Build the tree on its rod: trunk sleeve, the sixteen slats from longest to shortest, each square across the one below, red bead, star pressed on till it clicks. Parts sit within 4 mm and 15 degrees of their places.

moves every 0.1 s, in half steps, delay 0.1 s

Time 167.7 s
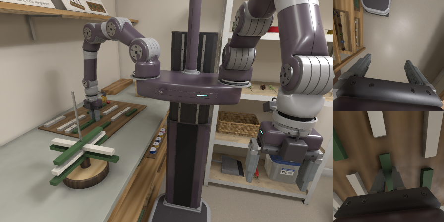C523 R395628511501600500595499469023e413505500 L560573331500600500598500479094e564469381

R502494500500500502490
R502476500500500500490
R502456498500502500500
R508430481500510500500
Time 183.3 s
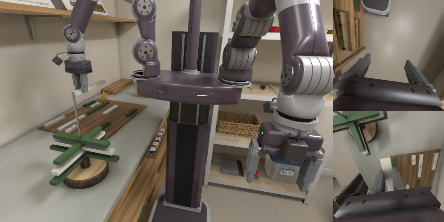C523 R411562447499600501404499527023e452449456 L560574330500600500598500479094e564468381

R528434409
R527440411498498498500
R523450414e515486483
R517460422498498498500e502490480
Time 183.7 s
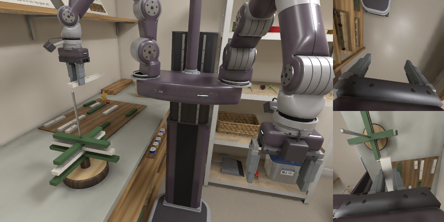C523 R416548429499600501403499526023e462445453 L560574331500600500598500479094e564468381

R510472431
R505482445
R503490460
R502494472
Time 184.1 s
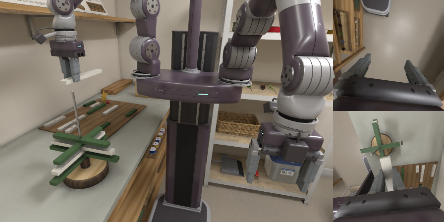C523 R419542414499600501403499525023e462444450 L560574330500600500598500479094e564468381

R501496484
R501498494
hold
hold
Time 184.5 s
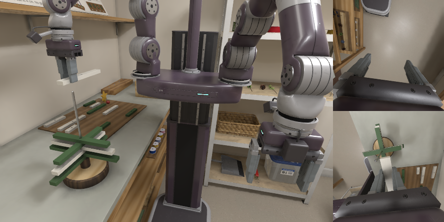C523 R419542410499600500403500525023e461444448 L560574331500600500598500479094e564468381

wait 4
R500498504
hold
R500498504
hold
hold
R503500486
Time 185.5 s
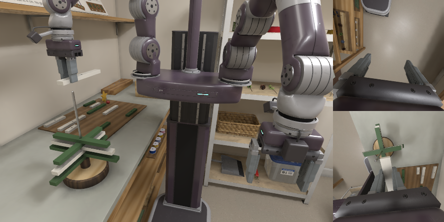C523 R419542410499600500403500525023e461444448 L560574331500600500598500479094e564468381

R503500468
R504502451
R505504439
R506504433
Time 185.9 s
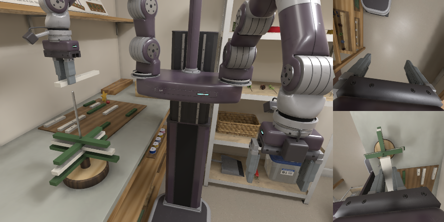C523 R419542404499600500403499525023e460445444 L560574331500600500598500479094e564468381

R506504433
R505506441
R504506450
R503506470
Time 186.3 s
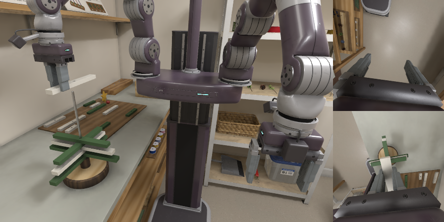C523 R420544390499600501403499525023e456448436 L560574330500600500598500479094e564468381

R503508486
hold
hold
R500498504
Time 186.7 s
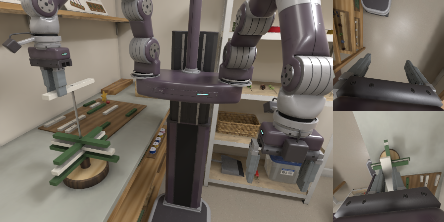C523 R420545386499600500403499525023e455450433 L560574331500600500598500479094e564468381

hold
R500500502
R500504502
R500510502
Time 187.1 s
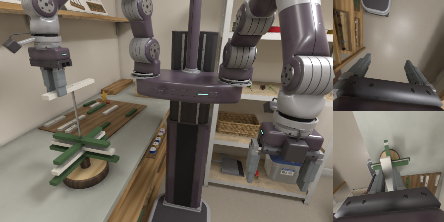C523 R420546386499600500403499525023e455450433 L560574331500600500598500479094e564468381

R500512502
R500512502
hold
hold
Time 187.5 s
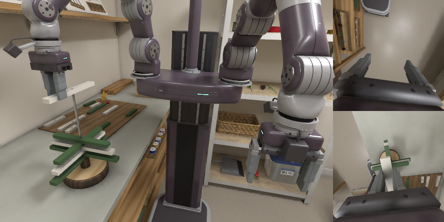C523 R420548386499600500403499525023e454451431 L560574331500600500598500479094e564468381

hold
R502516504
R502538504
R500564502
